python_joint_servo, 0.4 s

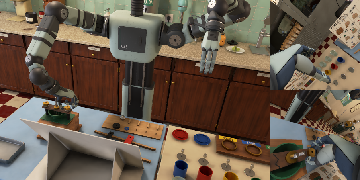R joints 118 12 -3 81 -42 -61 -109, 464 -195 161, -1 0 -100, -64 77 0, 33, tips 13 16 105, 20 62 106, 5 61 105, -9 35 53. L joints 170 61 47 111 79 -17 -47, 438 342 445, 0 0 -100, -100 0 0, 81, tips 13 10 103, 18 -89 104, 3 -89 105, -11 -90 102. Torso joints 815. Base. Camera 1241 282 776, -84 -19 -51, -25 97 6
right.servo_j([2.066, 0.212, -0.061, 1.411, -0.734, -1.060, -1.894])
right.gripper.move(0.033)
right.move_thumb(0.013, 0.016, 0.105)
right.move_index(0.020, 0.062, 0.106)
right.move_middle(0.005, 0.061, 0.105)
right.move_ring(-0.009, 0.035, 0.053)
left.servo_j([2.966, 1.068, 0.819, 1.931, 1.386, -0.288, -0.813])
left.gripper.move(0.081)
left.move_thumb(0.013, 0.010, 0.103)
left.move_index(0.018, -0.089, 0.104)
left.move_middle(0.003, -0.089, 0.105)
left.move_ring(-0.011, -0.090, 0.102)
torso.move(0.815)
base.move(0.000, 0.000, 0.000)

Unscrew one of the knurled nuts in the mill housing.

right.servo_j([2.259, 0.361, -0.080, 1.816, -0.531, -0.442, -1.485])
right.gripper.move(0.032)
right.move_thumb(0.012, 0.017, 0.105)
right.move_ring(-0.008, 0.034, 0.055)
left.servo_j([2.966, 1.068, 0.819, 1.929, 1.385, -0.288, -0.814])
base.move(0.000, 0.000, 0.001)
